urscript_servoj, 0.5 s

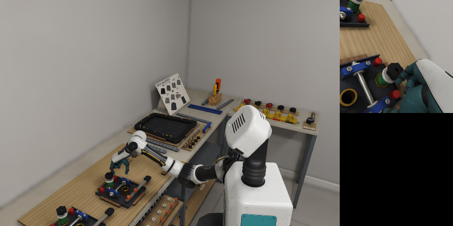R joints 40 33 82 40 -84 -15, 592 -428 903, 0 -1 -100, 98 22 0, 33, tips 15 13 124, 14 79 125, 7 44 74, -10 40 66, -21 39 60. Torso joints 300. Base. Camera 183 653 1773, 12 -90 -42, -99 -14 2
servoj([0.7055, 0.5706, 1.4368, 0.6981, -1.4678, -0.2692])
rq_move(166)
set_thumb([0.015, 0.013, 0.124])
set_index([0.014, 0.079, 0.125])
set_middle([0.007, 0.044, 0.074])
set_ring([-0.010, 0.040, 0.066])
set_little([-0.021, 0.039, 0.060])
set_torso([0.300])
set_base([0.000, 0.000, 0.0000])

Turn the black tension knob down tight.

servoj([0.7678, 0.4675, 1.3817, 0.6279, -1.4842, -0.3212])
rq_move(167)
set_thumb([0.015, 0.012, 0.124])
set_index([0.016, 0.079, 0.125])
set_middle([0.007, 0.043, 0.073])
set_little([-0.021, 0.039, 0.059])
set_base([0.000, 0.000, 0.0004])
